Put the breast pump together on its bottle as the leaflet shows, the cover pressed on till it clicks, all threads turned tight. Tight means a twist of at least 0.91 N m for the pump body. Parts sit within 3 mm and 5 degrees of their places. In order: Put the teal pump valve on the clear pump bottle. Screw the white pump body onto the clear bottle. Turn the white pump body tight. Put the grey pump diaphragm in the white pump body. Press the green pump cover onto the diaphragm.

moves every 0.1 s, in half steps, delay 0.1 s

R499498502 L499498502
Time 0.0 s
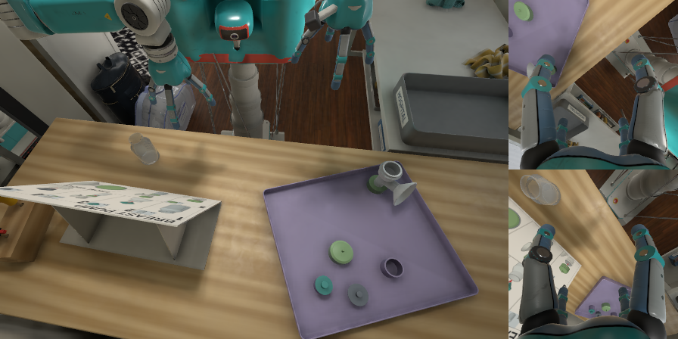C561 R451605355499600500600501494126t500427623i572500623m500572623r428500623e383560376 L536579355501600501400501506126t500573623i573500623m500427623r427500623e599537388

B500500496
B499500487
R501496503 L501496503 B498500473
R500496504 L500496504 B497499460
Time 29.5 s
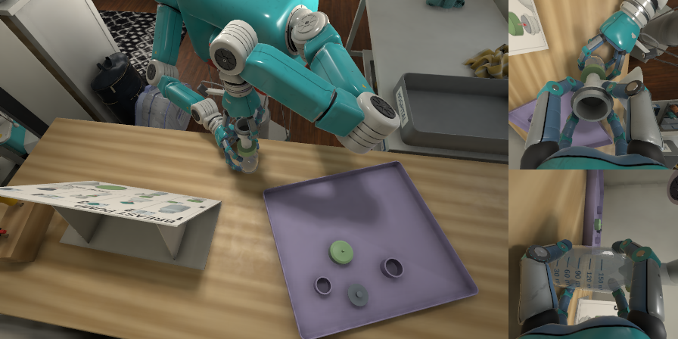C561 R487654345565516425454431445076t500453623i543500623m500542623r453500623e406652438 L490620345503600497458504591041t500525621i526500621m500471622r473500622e551595326

Ri449504473m501449472r552504476 L504502500500592500500i457494468m503545464r541493473
Ri449504474m501449472r552504477 L504500500500592500500i457494467m503545464r541493472
Ri449504473m501449472r552504476 L503500499500592500500t500474486i457494468m503545464r541493473
Ri449504473m501449472r552504476 L503502499500594500500i457494468m503545464r541493473
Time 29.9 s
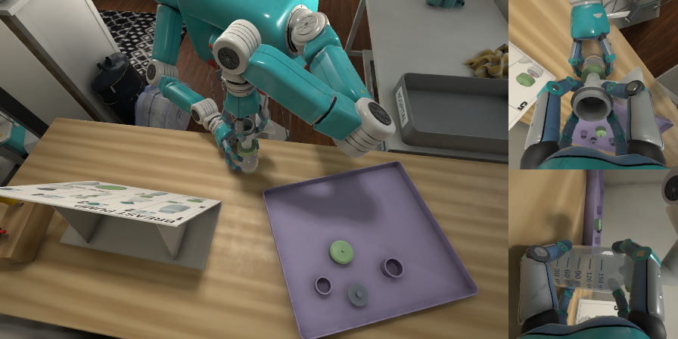C561 R487654345565516425454431445076t500453623i543500623m500542623r453500623e406652438 L490620345501600496525504597041t500525621i526500621m500471622r473500622e551598326

Ri449504473m501449472r552505476 L503502499500594500500i457494468m503545464r541493473
Ri449504473m501449472r552505476 L503502499500592500500i457494467m503545464r541493472
Ri449504473m501449472r552505476 L503500499500592500500i457494468m503545464r541493473
Ri449504473m501449472r552505476 L503500499500594500500i457494468m503545464r541493473
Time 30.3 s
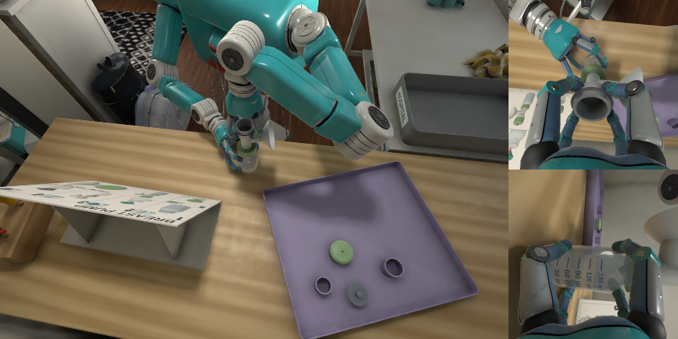C561 R487654345565516425454431445076t500453623i543500623m500542623r453500623e406652438 L490620345498600497581503558041t500525621i526500621m500471622r473500622e552601326

Ri449504473m501449471r552505476 L501502498500594500500t500475486i457494467m503545464r541493473
Ri449505473m501449471r552505476 L501502498500578500500i457494467m503545464r541493473
Ri449505473m501449472r552505476 L501500498502544501500i457494468m503545464r541493473
Ri449505473m501449473r552505476 Li457494468m503545464r541493473
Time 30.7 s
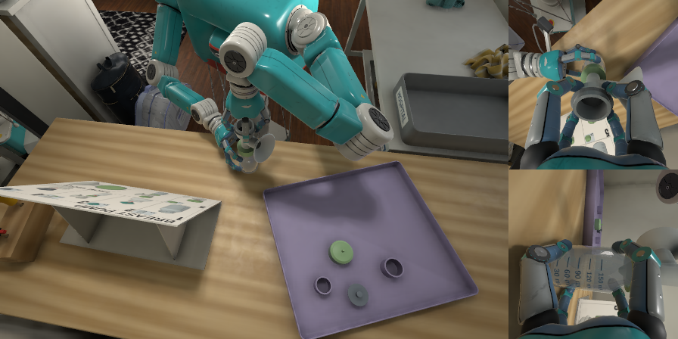C561 R487654345565516425454431445076t500453623i543500623m500542623r453500623e406652438 L490620345497600499600503497041t500525621i526500621m500471622r473500622e552602327

Ri449505474m501449473r552505477 Lt500475487i457494468m503545464r541493473
Rt500535489i449505473m501449472r552505476 Li457494468m503545464r541493473
Ri449505473m501449472r552505476 L500498500500500500500i457493468m503545464r541492473
Ri449505473m501449472r552505476 Li457493468m503545464r541492473
Ri449505473m501449472r552505476 Li457493467m503545464r541492473
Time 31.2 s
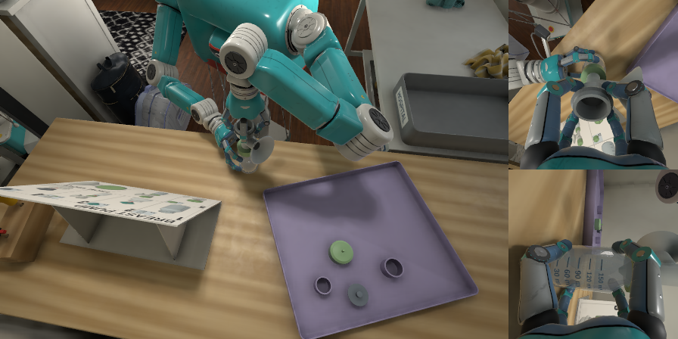C561 R487654345565516425453431445076t500453623i543500623m500542623r453500623e406652438 L490620345496600500600504491041t500525621i526500621m500471622r473500622e552602327

Ri449505473m501449472r552505476 Li457493467m503545464r541492473
Ri449505473m501449472r552505476 L500498500500500500500i457493467m503545464r541492473
Ri449505473m501449472r552505476 Li457493468m503545464r541492473
Rt500535490i449505474m501449473r552505477 Li457493467m503545463r541492472
Ri449505474m501449473r552505477 L502498501i457493467m503545463r541492472
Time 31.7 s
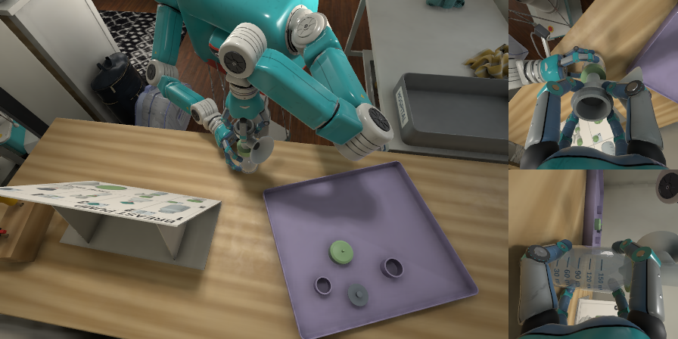C561 R487654345565516425453431445076t500453623i543500623m500542623r453500623e406652438 L490620345497600499600503492041t500525621i526500621m500471622r473500622e552602327

Ri449505473m501449472r552505477 Lt500480490i461495473m502540473r536494478
Ri449505473m501449472r552505477 L502500501502498501500t500492497i484498494m501518493r515497495
Ri449505473m501449472r552505477 L502500501502496501500t500501500i500500501m500500501r500500501e508494502
Ri449505473m501449472r552505477 L501500498500494500500t500502500i502500500m500499500r499500500e508488502
Ri449505473m501449472r552506477 L500500500501494498500t500503500i502500500m500498500r498500500e506486501
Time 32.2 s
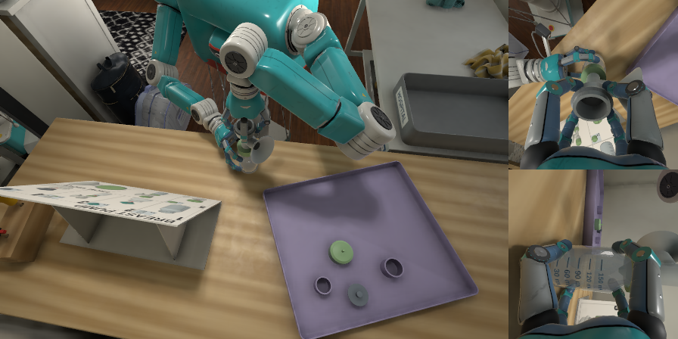C561 R487654345565516426454431445076t500453623i543500623m500542623r453500623e406652438 L490620345496600499600504494045t500527622i528500622m500469623r471500623e553601327

Ri449505473m501449473r552506477 L498496499502488496500t500503500i503500500m500497500r497500500e506474501
Ri449505473m501449472r552506477 L496488500501480494500t500510501i509500501m500492500r489500500e500460500
Ri449505473m501449472r552506476 L496478500501472494500i511500501m500492500r490500500e502450501
Ri449505473m501448471r552506476 L497470501501464498500t500508501i510500500m500495500e510442507
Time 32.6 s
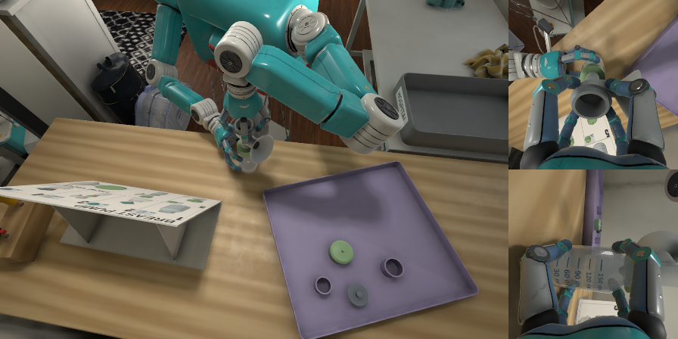C561 R487654345565516426454431445076t500453623i543500623m500542623r453500623e406651438 L490619344500600500600500505057t500534622i535500623m500464623r466500623e554595327

Ri449505473m501449472r552506477 L502476501502436501500i507500500r497500500e526430515
Ri449505473m501449472r552506477 L502488501502408501500i501500500e525436517
Ri449505473m501449472r552506476 L502496501500396500500e513466511
Ri449505473m501449472r552506477 L500498500500392500500i498500500
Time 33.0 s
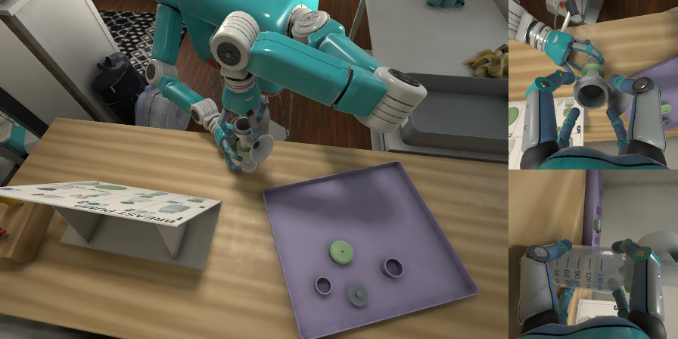C561 R487654345565516426454431445076t500453623i543500623m500542623r453500623e406651438 L490615344501600500583499556065t500539623i542500623m500460623r461500623e557582329

Ri449506473m501449472r552506477 L500498500502390501500t500501500
Rt500534490i449506473m501449472r552506477 L500496500502392501500e508482506
Ri449506473m501449472r552506477 L502498501500392500500
Ri449506473m501449472r552506477 L502498501500390500500
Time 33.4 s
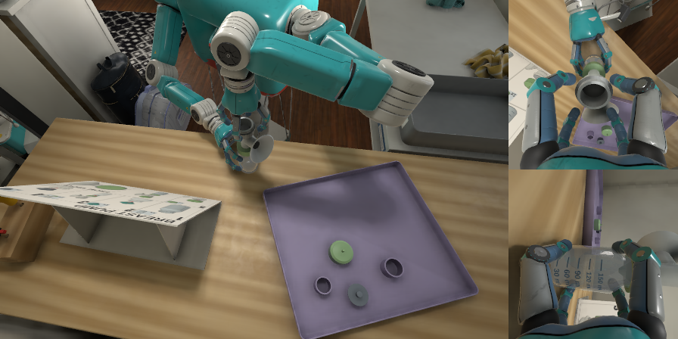C561 R487654345565516426454431445076t500453623i543500623m500542623r453500623e406652438 L490615344500600501516499599066t500540623i541500623m500460623r461500623e558578330

Ri449506473m501449472r552506477 L502498501500390500500
Ri449506473m501449472r552506477 L502498501500392500500
Ri449506473m501449472r552506477 L501498503500390500500
Ri449506473m501449472r552506477 L500498500502392501500e504484506
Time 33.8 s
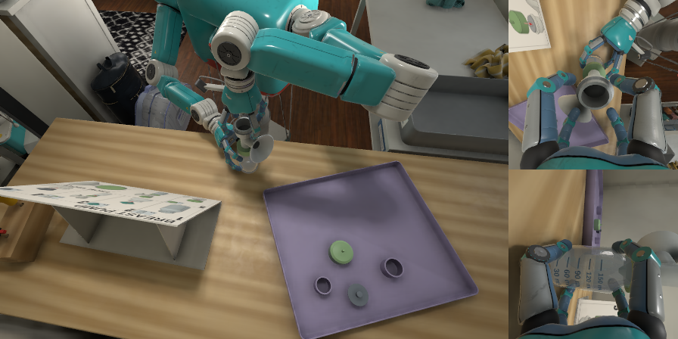C561 R487654345565515426454431445076t500453623i543500623m500542623r453500623e406651438 L490615344501600500446500584066t500540623i541500623m500460623r461500623e559576331

Ri449506473m501449472r552506477 L500498500502392501500
Ri449506473m501449472r552506477 L502498501500390500500
Ri449506473m501449472r552506477 L502498501500390500500
Ri449506473m501449472r552506477 L500496500500390500500
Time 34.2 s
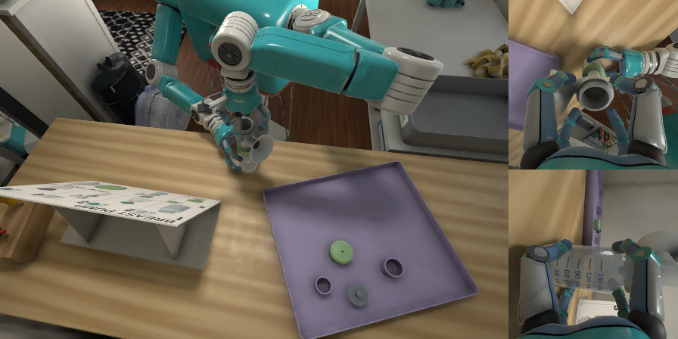C561 R487654345565515426454431445076t500453623i543500623m500542623r453500623e406651438 L490615344500600500400500509066t500540623i541500623m500460623r461500623e560573332

Rt500534491i449506473m501449472r552506477 L500496500500390500500
Ri449506473m501449472r552506477 L500498500500390500500e504486506
Ri449506473m501449472r552506477 L502498501502390501500
Ri449506473m501449472r552507477 L502498501502390501500
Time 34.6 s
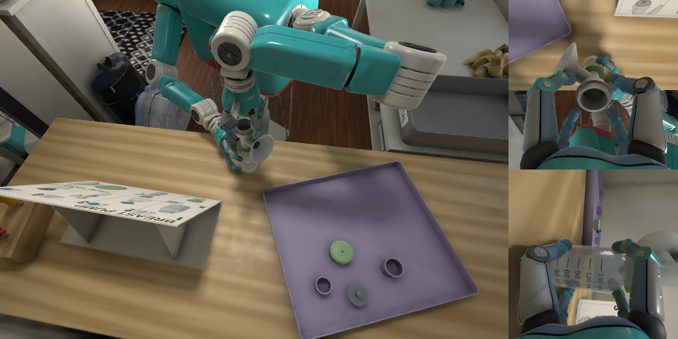C561 R487654345565515426454431445076t500453623i543500623m500542623r453500623e406652438 L490615344500600500426500432066t500540623i541500623m500460623r461500623e560571333

Ri449506473m501449472r552507477 L502498501501392498500
Ri449506473m501449472r552507477 L499498502501392498500
Ri449506473m501449472r552507477 L499498502500390500500
Ri449506473m502449472r551507477 L502500501500392500500e504486506
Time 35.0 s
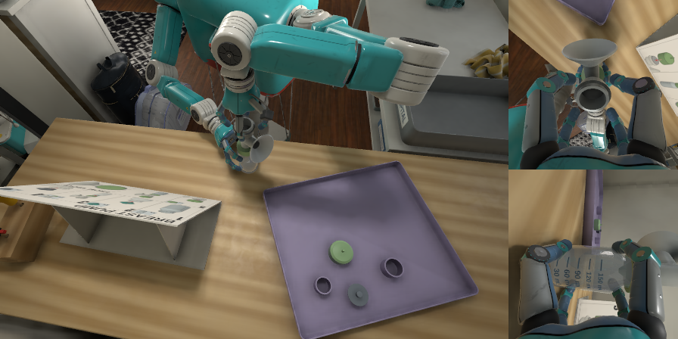C561 R487654345565515426454431445076t500453623i543500623m500542623r453500623e406652438 L490615344501600501488501401066t500540623i541500623m500460623r461500623e560570334

Ri449506473m502449472r551507477 L502512501500418500500
Ri449506473m502449472r551507477 L500526500500446500500
Ri449506473m502449472r551507477 L500522500500472500500
Ri449506473m502449472r551507477
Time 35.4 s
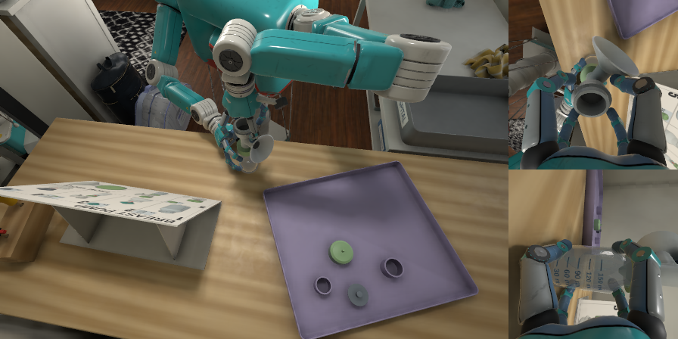C561 R487654345565515426454431445076t500453623i543500623m500542623r453500623e406652438 L490619344501600500550500414066t500540623i541500623m500460623r461500623e561568334

Ri449506473m502449472r551507477
Rt500533491i449506473m502449472r551507477
Ri449506473m502449472r551507477 Lt500497500i497500500m500503500r503500500
Ri449506473m502449472r551507477 L502498501500504500500t500489500i488500500m500511500r511500500
Ri449506473m502449472r551507477 L502498501500508500500t500488500m500512500r511500500
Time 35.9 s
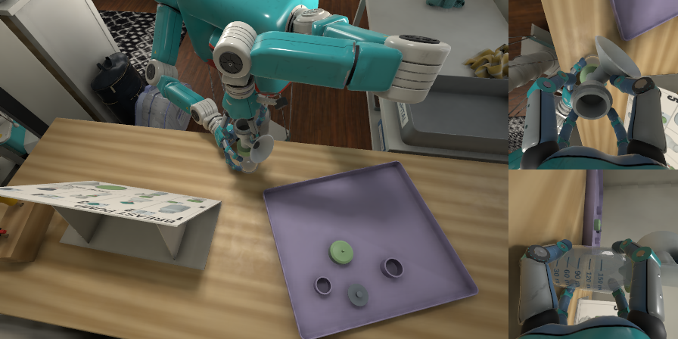C561 R487654345565516426454431445076t500453623i543500623m500542623r453500623e406651438 L490619344501600500551500414064t500538623i539500623m500462623r462500623e561569334

Ri449507472m502449471r551507477 L502498501500516500500t500488500i488500500m500512500r511500500
Ri449507473m502449472r551507477 L500498500500528500500t500489500i488500500m500509500r511500500
Ri449507473m502449472r551507477 L500498500500556500500t500499500i496500500m500502499r506500500
Ri449507473m502449472r551507477 L500500500500582500500t500488495i482500493m500520492r517500493
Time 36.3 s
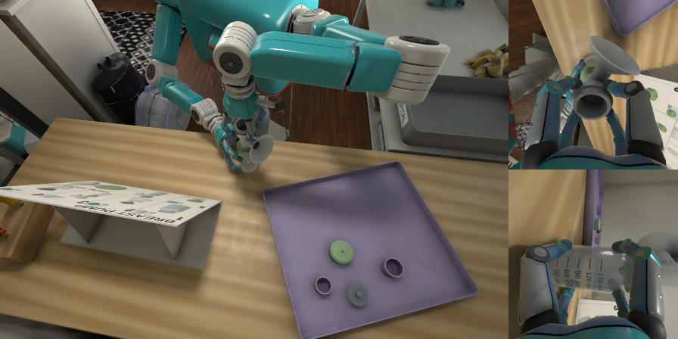C561 R487654345565516426454431445076t500453623i543500623m500542623r453500623e406652438 L490619344501600500536500407045t500527624i529500624m500469624r472500624e561569334

Ri449507473m502449472r551507477 L502502501500594500500t500475486i465500479m500538478r534500480
Ri449507473m502449472r551507477 L502500501500596500500t500466477i455500464m500547464r544500465
Ri449507473m502449472r551507477 L502500501499596502500i456500466m500546465r543500466
Ri450507473m502449471r551507477 L501500498499596502500t500468479i457500467m500545466r543500467
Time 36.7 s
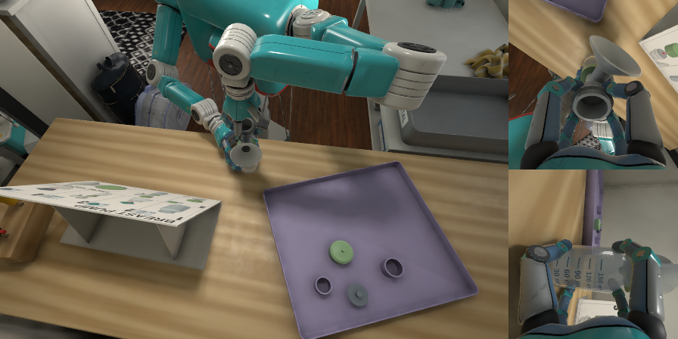C561 R487654345565516425454430445076t500453623i543500623m500542623r453500623e406652439 L490620345501600501468502405041t500525622i527500622m500471622r473500622e561571333

Ri450507474m502449471r551507477 L503502499497596501500t500469480i457500468
Ri449507473m502449472r551507477 L500502500497596501500
Ri449507473m502449472r551507477 L502504501497596501500
Ri449507473m502449472r551507477 L503504499499596502500
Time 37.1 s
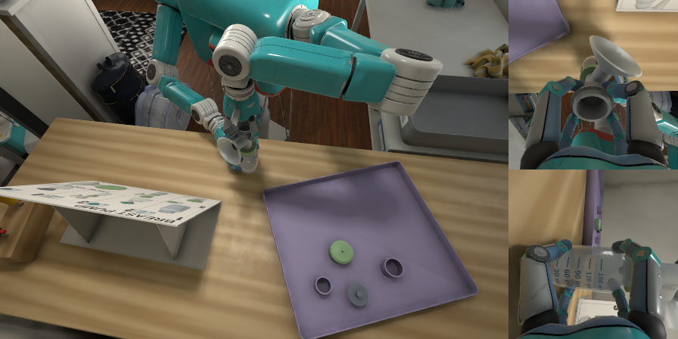C561 R487654345565516425454430445076t500453623i543500623m500542623r453500623e406652438 L490620345501600501414502450041t500525622i527500622m500471622r474500622e560574332

Ri449507473m502449472r551508477 L503502499499596502500
Ri449507473m502450472r551508477 L502502501498596504500
Ri449507473m502450473r551508477 L502502501498596504500
Ri449507473m502449472r551508477 L502502501499598502500
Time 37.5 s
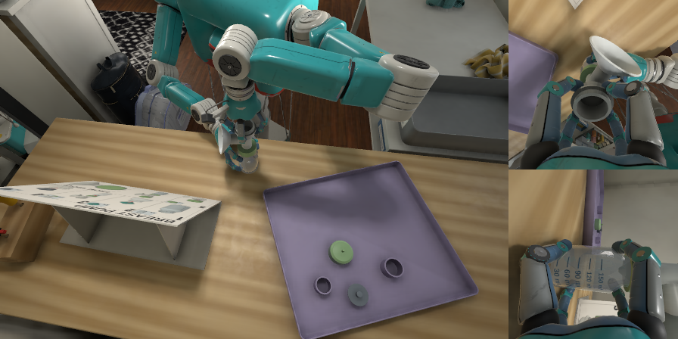C561 R488654345565516425454431445076t500453623i543500623m500542623r453500623e406652438 L490620345501600501402501518041t500525622i527500622m500472622r474500622e560576331

Ri449507473m502449472r551508477 L501502498499598502500
Ri449507473m502449473r551508478 L501502498499598502500
Ri449507473m502450474r551508478 L503502499501596503500
Ri449507472m502450473r551508477 L501502498501596503500
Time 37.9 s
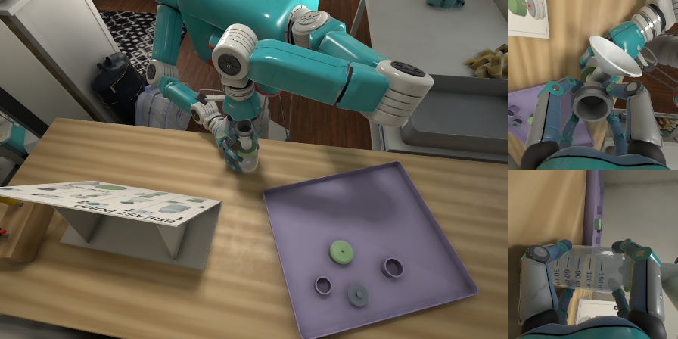C561 R487654345565516425454431445076t500453623i543500623m500542623r453500623e406652438 L490620345501600500438501579041t500525622i527500622m500472622r474500622e559579330

Rt500532492i449507473m502450473r551508478 L501502498501596503500
Ri449507472m502450474r551508478 L500502500502596501500
Ri449507472m502450474r551508478 L500500500502598501500
Ri449507472m502449473r551508477 L501502498502594501500
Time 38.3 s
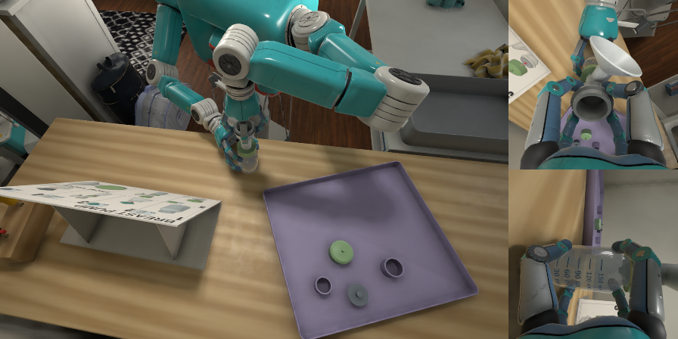C561 R487654345565516425453431444076t500453623i543500623m500542623r453500623e406652438 L490620345501600500505500600041t500525622i527500622m500472622r474500622e558582330

Ri449507472m502450473r551508477 L501502498502572501500
Ri449507472m502450473r551508477 L500502500502544501500i457499468m500545468r542499468
Ri449507472m502450473r551508477 L500502500502530501500
Ri449507472m502449473r551508478 L500502500502528501500
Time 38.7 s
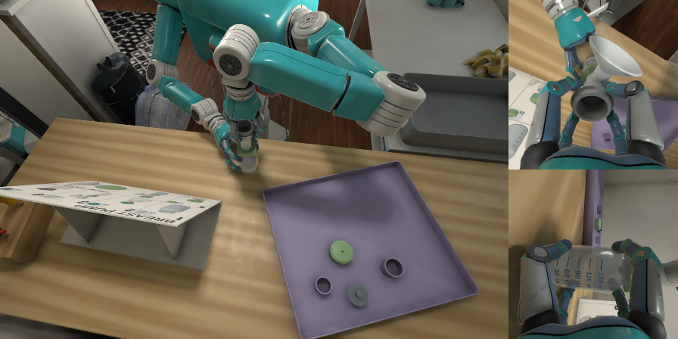C561 R487654345565516425453431445076t500453623i543500623m500542623r453500623e406652438 L490620344500600500549500587041t500525622i527500622m500472622r474500622e558584329

Ri449507472m502449472r551508477 L500502500502528501500
Ri449507472m502449472r551508478 L500502500501528498500
Ri449508473m502449472r551508478 L500502500501530498500
Ri449508473m502450473r550508478 L500502500503530499500
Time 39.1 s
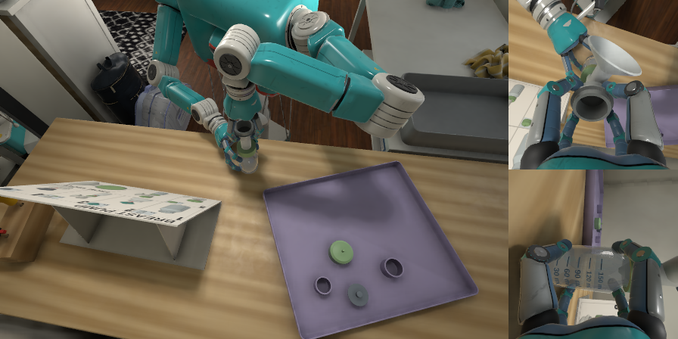C561 R487654345564516425453431445076t500453623i543500623m500542622r453500623e407652439 L490620344501600500565500576041t500525622i527500622m500471622r474500622e558585329

Ri449508473m502450474r550508478 L502502501502524501500
Ri449508473m502450473r550508478 L502502501502518501500i457499467r542499468
Ri449508473m502450473r550508478 L500502500501514498500i457499467r542499468
Ri449508473m502450473r550508479 L500502500501514498500i457499467r542499468
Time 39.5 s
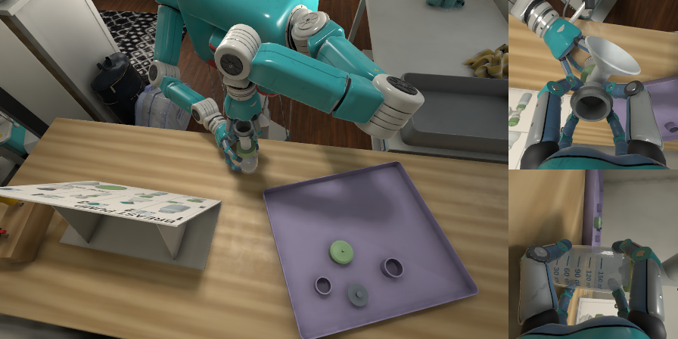C561 R487654344563516424452431445076t500452623i543500623m500542622r454500622e407653439 L490620344500600500573500568041t500525622i527500622m500471622r474500622e558585329

Ri449508473m502450474r550508479 L500502500503516499500i457499467r542499468
Ri449508473m502451475r550508479 L502504501503516499500i457498467r542498468
Ri449508473m502451474r550508479 L500502500503516499500i457498467r542498468
Ri449508472m502450473r550508478 L499502502501516498500i457498467r542498468
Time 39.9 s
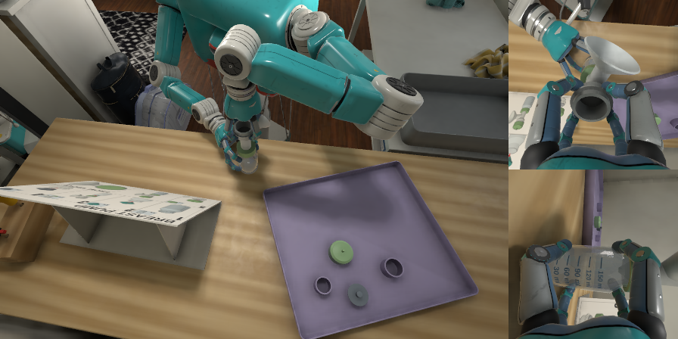C561 R487654344563516424452431446076t500453623i543500623m500542622r454500622e408653439 L490620344500600500578500563041t500525622i527500622m500471622r474500622e558586329

Ri449508472m502450474r550508479 L501502503501516498500i457498467r542498468
Ri449508472m502451475r550509479 L501502503503516499500i456498467r541498469
Ri450508473m502451475r549509479 L502504501503516499500i456498467r541498470
Ri450508473m502451475r549509479 L500502500503518499500i456498467r541498470
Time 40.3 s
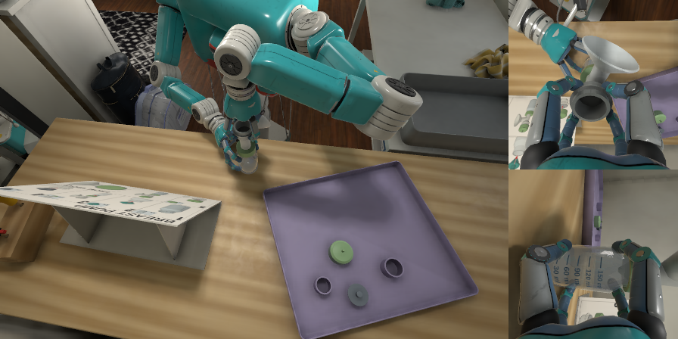C561 R487654344562516424451431446076t500453623i543500623m500542622r454500622e408654440 L490620344500600500581500558041t500525622i528500622m500471622r475500621e558586329

Ri450508473m502451475r549509479 L499502502501518498500i456498467r541498470
R500498500500500500500i449508472m502451474r549509479 L500498500500498500500i456498467r541498470
Ri450508473m503451475r549509479 L502498501i456498467r541498470
Ri449508472m502450473r549509479 Li456498466m501546467r541498469
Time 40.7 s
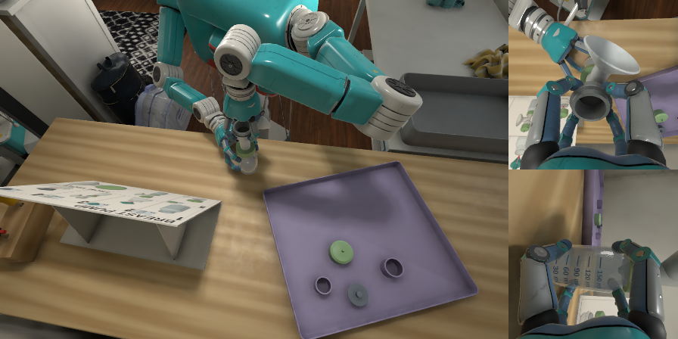C561 R487654344560517422450432447075t500452623i543500623m500541622r454500622e410655441 L489620344499600499581501559041t500525622i528500622m500471623r474500621e558586329

Ri449508472m502450473r549509479 Lt500470481i456498466m501546467r541498469
Ri449508472m503451474r549509479 Li456498467m501546467r541497470
Ri450508472m503451475r549509479 Lt500478488i465498479m501536480r532498481
Ri450508472m503451474r549509479 L502498501501502498500t500493498i488499497m500512497r511499497
Ri449508472m503451474r549509479 L502498501501498498500t500501500i501500500m500499500r499500500
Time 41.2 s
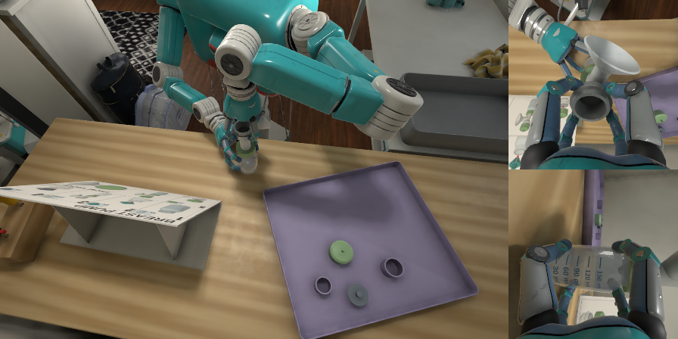C561 R487654344561517422451432446075t500452623i543500623m500541622r454500622e410655440 L490620344499600499581501558041t500525622i528500622m500471623r475500621e558586329

Ri449508472m503451474r549509479 L502500501501496498500t500502500i501500500m500498500r498500500
Ri449508472m503451475r549509480 L500500500500496500500t500503500i502500500m500498500r497500500
Ri449508472m503451475r549509480 L500498500500496500500t500504500i503500500m500497500r496500500
Ri449508471m503451475r549509479 L500488500500496500500t500514501i513500500m500487500r486500501
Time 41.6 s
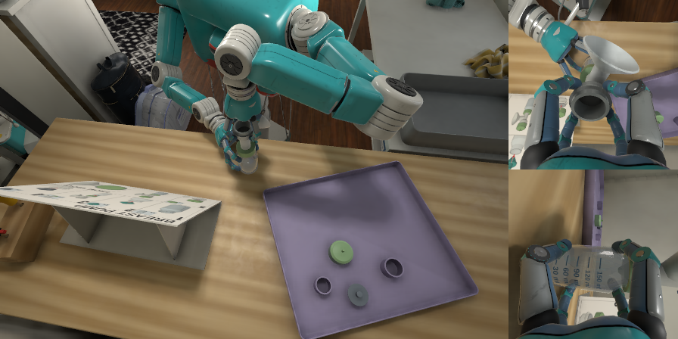C561 R487654344562517423451431446076t500452623i543500623m500541622r454500622e409654440 L490620344500600499579501561047t500528622i531500623m500468623r472500622e558586329

Ri449508471m503451475r549509479 L500466500t500516501i518500500m500487500r484500501e500472504
Ri449508472m503451475r549509479 L504444497500498500500i514500500e503458508
Ri450508473m503451475r549509479 L516438481500496500500t500507500i506500500r492500500e513460513
Ri450508473m503451475r549509480 L529446461500492500500i500500499e530464520
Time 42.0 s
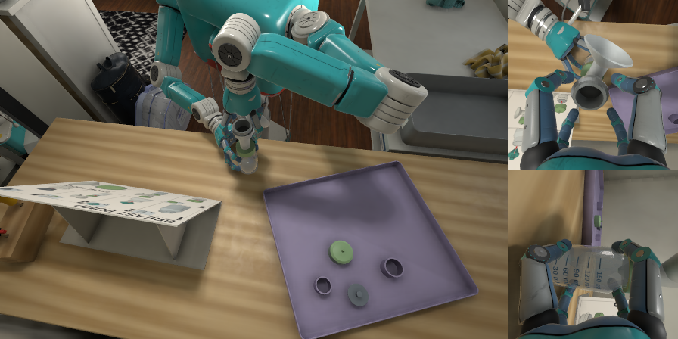C561 R487654344562516423451431446075t500452623i543500623m500541622r454500622e408654440 L490614344500600499578501563073t500543623i546500623m500456623r458500623e558581330

Ri450508472m503451475r549509479 L545466437500482500500i498500500e550476525
Ri449508472m503451475r549509480 L556484423498472499500i499500500e556492526
Ri449508472m503451475r549509480 L563496415498466499500e554498527
Ri450508473m503451475r549509480 L561500414497466501500e547498526
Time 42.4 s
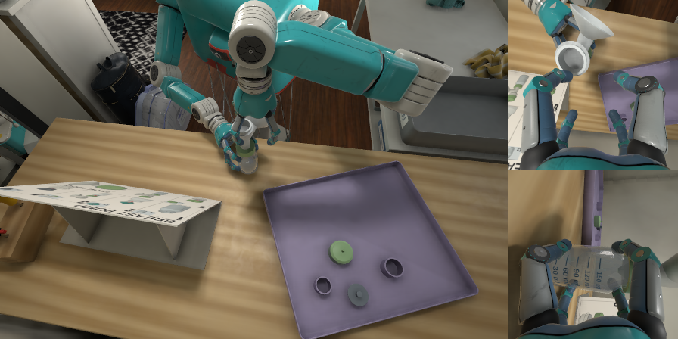C561 R487654344562516423451431446075t500452623i543500623m500541622r454500622e408654440 L497606334500600499571501570078t500545623i546500623m500454623r455500623e567576335

Ri450508473m503451475r549509479 L559508418497466501500
Rt500532492i450508472m503451475r549509479 L559518418498466499500
Ri450508472m503451475r549509480 L556530419498468499500
Ri450508472m503451475r549509479 L556536420496468500500
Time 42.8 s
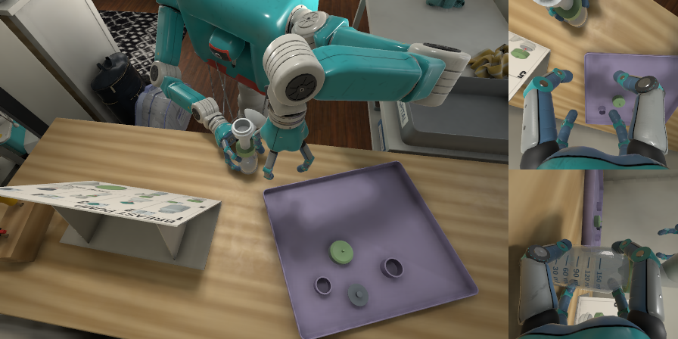C561 R487654344562516423451431446075t500452623i543500623m500541622r454500622e408654440 L512609313500600498548501588078t500546623i546500623m500454623r455500623e576576339

Ri450508473m503451475r549509480 L557540421496466500500
Ri450508473m503451475r549509480 L556540423497466501500
Ri450508472m503451475r549509480 L556542425497466501500
Ri450508472m503451475r548509480 L556540425497468501500
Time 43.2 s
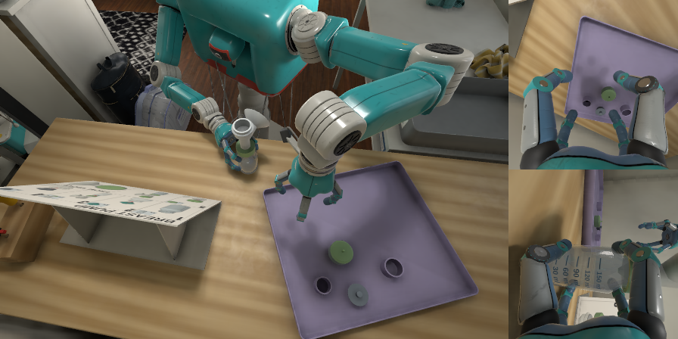C561 R487654344562516423451431446075t500452623i543500623m500541622r454500622e408654440 L524618295500600497525503597078t500546623i546500623m500454623r455500623e579578341

Ri450508472m503451475r548509480 L555542422497468501500
Ri450508473m503451475r548509480 L555542422497466501500
Ri450508473m503451475r548509480 L556542423496466500500
Ri450508473m503451475r548509480 L554542424496468500500
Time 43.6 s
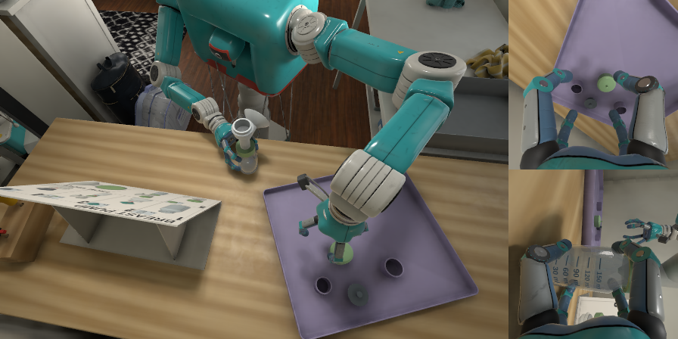C561 R487654344562516423451431446075t500452623i543500623m500541622r454500622e408654440 L536627278501600496500504600078t500546623i546500623m500454623r455500623e578582339

Ri450508472m503451475r548509480 L554542424496468503500
Ri450508472m503451475r548509480 L553540426496468503500
Ri450508472m504451475r548509480 L550536431497470501500
Ri450508472m504451475r548509480 L542532438497474501500
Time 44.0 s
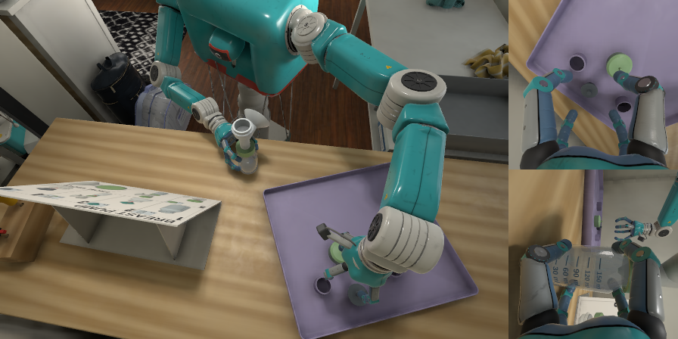C561 R487654344562516423451431446075t500452623i543500623m500541622r454500622e408654440 L547637262501600494475506597078t500546623i546500623m500454623r455500623e570588333

Ri450508472m504451475r548509480 L531524455497480501500
Ri450508473m504451475r548509480 L520514474498488499500
Ri450508473m504451475r548509480 L511502487498494499500
Ri450508472m504451475r548509480 L503498495
